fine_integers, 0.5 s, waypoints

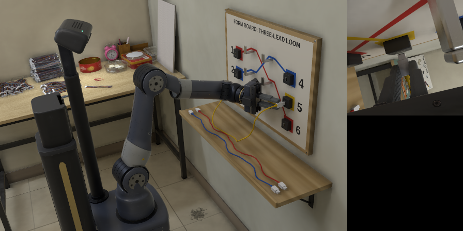R 587 -152 220, 41 -91 0, 0 0 100, 15. Base. Camera -173 -1193 844, 30 84 -45, 92 -38 -9
58658,-15225,22017,15468,3344,3350,1494,0,0,0

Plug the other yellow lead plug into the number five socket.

60669,-15170,22030,15460,3364,3357,0,-6,-3,0
